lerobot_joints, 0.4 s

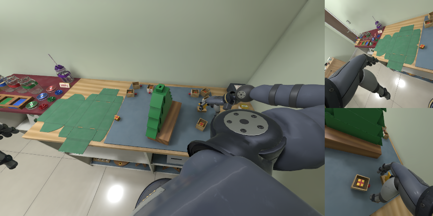R joints 68 133 -105 125 99 -24 -19, 219 -513 115, -6 4 -100, 100 0 -6, 70, tips 15 4 124, 24 89 125, 7 89 125, -10 40 66, -22 39 59. L joints 112 56 -91 130 75 -85 75, 460 180 332, 0 0 -100, -100 0 0, 96, tips 15 12 123, 21 -106 124, 4 -106 125, -13 -107 122, -28 -104 102. Torso joints 754. Base. Head -42 50. Camera 108 -51 621, 48 -43 -77, -67 -74 0
{"right_j1.pos": 68.3, "right_j2.pos": 132.7, "right_j3.pos": -104.6, "right_j4.pos": 125.1, "right_j5.pos": 99.3, "right_j6.pos": -24.2, "right_j7.pos": -18.5, "right_grip.pos": 73, "right_thumb_x.pos": 14.6, "right_thumb_y.pos": 4.3, "right_thumb_z.pos": 124.2, "right_index_x.pos": 24.0, "right_index_y.pos": 89.1, "right_index_z.pos": 125.5, "right_middle_x.pos": 6.7, "right_middle_y.pos": 89.2, "right_middle_z.pos": 125.2, "right_ring_x.pos": -9.7, "right_ring_y.pos": 40.2, "right_ring_z.pos": 66.0, "right_little_x.pos": -21.5, "right_little_y.pos": 38.8, "right_little_z.pos": 59.4, "left_j1.pos": 112.3, "left_j2.pos": 56.0, "left_j3.pos": -90.9, "left_j4.pos": 129.8, "left_j5.pos": 75.3, "left_j6.pos": -85.3, "left_j7.pos": 74.6, "left_grip.pos": 100, "left_thumb_x.pos": 15.1, "left_thumb_y.pos": 12.0, "left_thumb_z.pos": 123.1, "left_index_x.pos": 21.1, "left_index_y.pos": -105.7, "left_index_z.pos": 124.2, "left_middle_x.pos": 4.0, "left_middle_y.pos": -106.2, "left_middle_z.pos": 125.3, "left_ring_x.pos": -12.5, "left_ring_y.pos": -106.9, "left_ring_z.pos": 121.5, "left_little_x.pos": -28.1, "left_little_y.pos": -104.4, "left_little_z.pos": 102.2, "t1.pos": 754.1, "forward.pos": 0.0, "left.pos": 0.0, "turn_left.pos": 0.0, "pan.pos": -41.8, "tilt.pos": 49.9}

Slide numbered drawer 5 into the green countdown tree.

{"right_j1.pos": 82.2, "right_j2.pos": 132.2, "right_j3.pos": -113.2, "right_j4.pos": 117.9, "right_j5.pos": 118.1, "right_j6.pos": -36.5, "right_j7.pos": -46.7, "right_grip.pos": 73, "right_thumb_x.pos": 14.7, "right_thumb_y.pos": 3.2, "right_thumb_z.pos": 124.5, "right_index_x.pos": 24.0, "right_index_y.pos": 90.0, "right_index_z.pos": 125.4, "right_middle_x.pos": 6.6, "right_middle_y.pos": 90.1, "right_middle_z.pos": 125.3, "right_ring_x.pos": -9.8, "right_ring_y.pos": 40.2, "right_ring_z.pos": 66.1, "right_little_x.pos": -21.4, "right_little_y.pos": 38.8, "right_little_z.pos": 59.5, "left_j1.pos": 112.3, "left_j2.pos": 56.0, "left_j3.pos": -90.9, "left_j4.pos": 129.7, "left_j5.pos": 75.4, "left_j6.pos": -85.3, "left_j7.pos": 74.5, "left_grip.pos": 100, "left_thumb_x.pos": 15.1, "left_thumb_y.pos": 12.0, "left_thumb_z.pos": 123.1, "left_index_x.pos": 21.1, "left_index_y.pos": -105.7, "left_index_z.pos": 124.2, "left_middle_x.pos": 4.0, "left_middle_y.pos": -106.2, "left_middle_z.pos": 125.3, "left_ring_x.pos": -12.5, "left_ring_y.pos": -106.9, "left_ring_z.pos": 121.5, "left_little_x.pos": -28.1, "left_little_y.pos": -104.4, "left_little_z.pos": 102.2, "t1.pos": 753.8, "forward.pos": 0.0, "left.pos": 0.0, "turn_left.pos": 0.0, "pan.pos": -41.8, "tilt.pos": 49.9}
